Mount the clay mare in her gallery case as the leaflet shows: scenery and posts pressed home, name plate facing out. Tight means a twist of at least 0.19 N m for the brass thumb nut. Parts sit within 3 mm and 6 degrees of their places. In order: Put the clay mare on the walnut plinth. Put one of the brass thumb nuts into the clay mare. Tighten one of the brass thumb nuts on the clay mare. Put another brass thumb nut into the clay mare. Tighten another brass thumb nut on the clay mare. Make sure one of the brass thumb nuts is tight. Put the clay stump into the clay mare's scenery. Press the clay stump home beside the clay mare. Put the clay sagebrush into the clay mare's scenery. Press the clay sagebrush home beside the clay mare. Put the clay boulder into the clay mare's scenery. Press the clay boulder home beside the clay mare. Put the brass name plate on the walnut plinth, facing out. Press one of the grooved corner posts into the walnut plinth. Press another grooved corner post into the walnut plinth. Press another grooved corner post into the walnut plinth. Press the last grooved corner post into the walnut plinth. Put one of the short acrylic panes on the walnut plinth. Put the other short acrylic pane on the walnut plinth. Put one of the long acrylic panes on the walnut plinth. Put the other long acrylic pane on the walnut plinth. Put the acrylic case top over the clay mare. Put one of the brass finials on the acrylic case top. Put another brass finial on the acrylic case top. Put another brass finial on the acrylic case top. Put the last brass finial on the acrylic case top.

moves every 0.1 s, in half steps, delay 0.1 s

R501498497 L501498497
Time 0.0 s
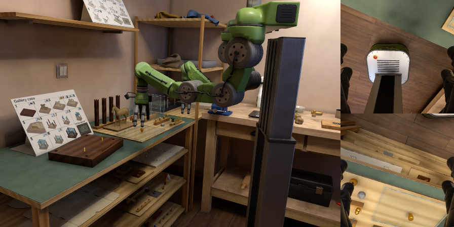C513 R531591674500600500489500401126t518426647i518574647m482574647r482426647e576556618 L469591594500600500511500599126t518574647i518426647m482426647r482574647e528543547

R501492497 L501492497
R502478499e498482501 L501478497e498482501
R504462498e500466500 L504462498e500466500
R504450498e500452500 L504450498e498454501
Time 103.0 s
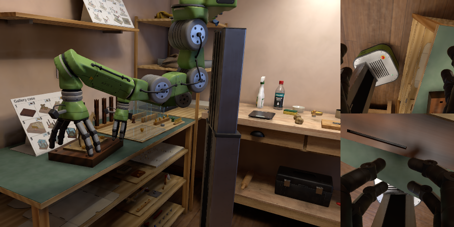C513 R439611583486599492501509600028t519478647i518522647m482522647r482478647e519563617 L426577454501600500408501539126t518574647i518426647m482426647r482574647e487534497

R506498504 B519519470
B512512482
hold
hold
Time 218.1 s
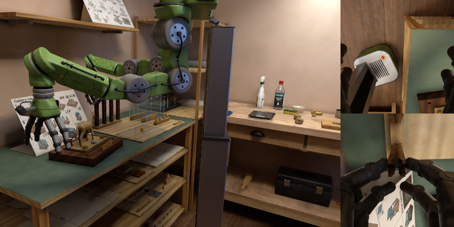C513 R386586677504600508587500451018t518483647i518517647m482510646r482491647e453527638 L407576457501600500412500548126t518574647i518426647m482426647r482574647e472534494

Rm500495500r500505500
Rt500501500i500498499m500498500r500502500
Rt500511496i500483494m500487493r500514493
Rt500522490i500470485m500473483r500527483
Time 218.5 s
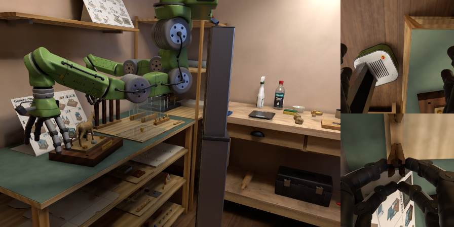C513 R386586677504600508587500451016t518483647i518516647m482507646r482494647e453527638 L407576457501600500412500548126t518574647i518426647m482426647r482574647e472534494

Rt500528484i500461476m500465474r500536473
Rt500527485i500463477r500534475
Rt500527486i500462477m500466476r500535475
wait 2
R503480501
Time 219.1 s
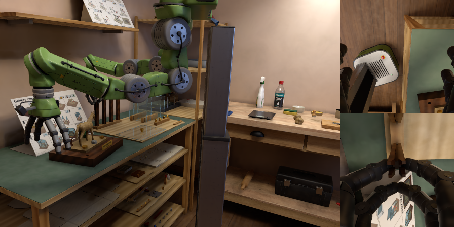C513 R386586677504600508587500451013t518486646i518514646m482505645r482496645e453527638 L407576457501600500412500548126t518574647i518426647m482426647r482574647e472534494

R504464498
R508462489
R519474475
R533482450
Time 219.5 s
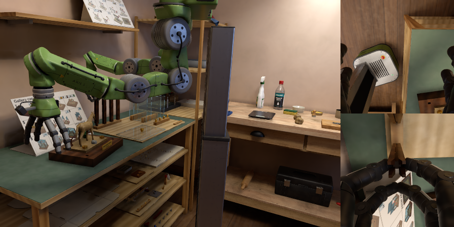C513 R386580676504600508587501451013t518486646i518514646m482505645r482496645e454525638 L407576457501600500412500548126t518574647i518426647m482426647r482574647e472534494

R545484424e545516455 Le497502499
R553482409
R557482400
R558484397
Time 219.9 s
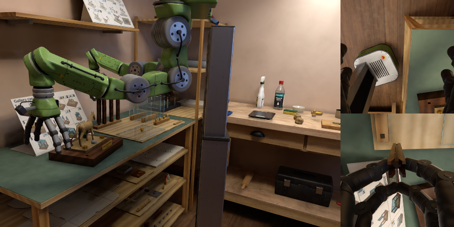C513 R394577663503600509587502451013t518486646i518514646m482505645r482496645e463529629 L407576457501600500412500548126t518574647i518426647m482426647r482574647e472534494

R558484397
R556484398499498498500
R556486396501498502500
R556486396505498506500
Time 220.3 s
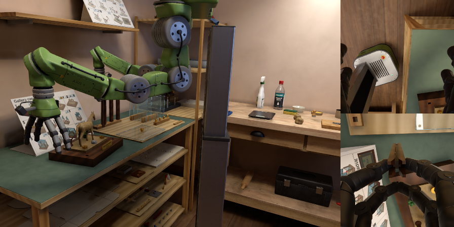C513 R406573641502600509588502452013t518486646i518514646m482505645r482496645e477532618 L407576457501600500412500548126t518574647i518426647m482426647r482574647e472535494

R555486395508498512500
R554486393511498517500
R551488392511498521500
R548490391510498524500
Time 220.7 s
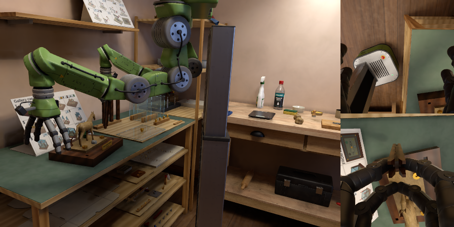C513 R417570620493599516588514454013t518486646i518514646m482505645r482496645e494537610 L407576457501600500412500548126t518574647i518426647m482426647r482574647e472535494

R542490392505498524500
R532490390499496521500
R520492387496494513500
R504490386491492504500
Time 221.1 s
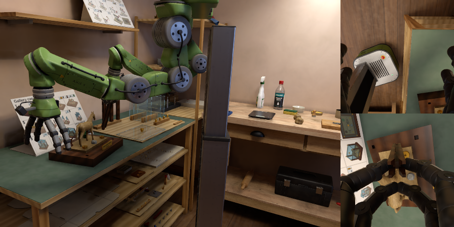C513 R426567594474595519584532457013t518486646i518514646m482505645r482496645e506543607 L407576457501600500412500548126t518574647i518426647m482426647r482574647e471535494

R488488386488488495500
R473486388489486483500
R463484391490486476500
R455484393493486472500
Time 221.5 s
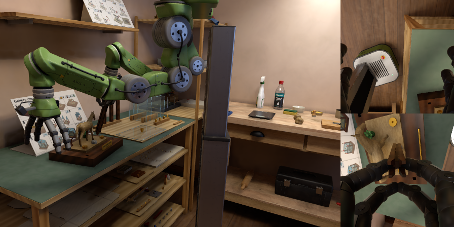C513 R423565571479597512590524462013t518486646i518514646m482505645r482496645e493536598 L407576457500600500412500548126t518574647i518426647m482426647r482574647e472535494

R452488394496486473500
R452504403497488477500
R455520415497490481500
R470538439496492488500
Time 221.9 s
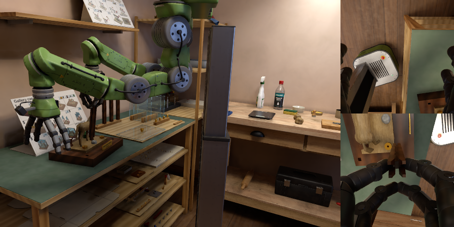C513 R415565552496599510595507469013t518486646i518514646m482505645r482496645e478528586 L407576457500600500412500548126t518574647i518426647m482426647r482574647e472535494

R482546464496496493500
R495542485496498497500
R500530496
R503516501
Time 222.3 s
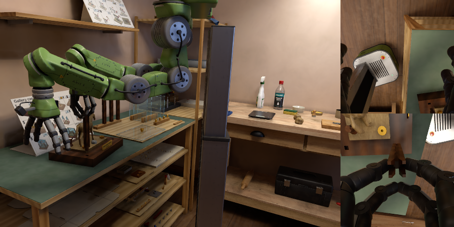C513 R410573542503599510596500472013t518486646i518514646m482505645r482496645e470530580 L407576457500600500412500548126t518574647i518426647m482426647r482574647e472535494

hold
hold
hold
hold
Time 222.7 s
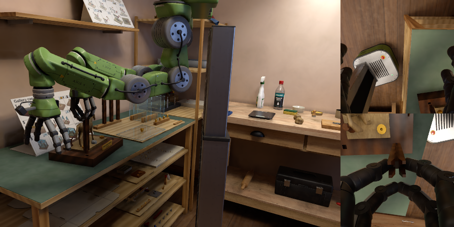C513 R410575542502600509596500473013t518486646i518514646m482505645r482496645e470532580 L407576457501600500412500548126t518574647i518426647m482426647r482574647e472535494

R502498504
R503498505
R503498505
hold
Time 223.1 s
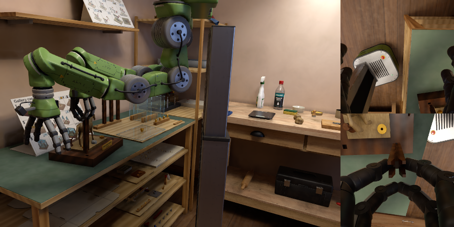C513 R410575542502600509596500473013t518486646i518514646m482505645r482496645e470532580 L407576457501600500412500548126t518574647i518426647m482426647r482574647e472535494

hold
hold
R503504501
R502508504500502500500
R502510504499502498500
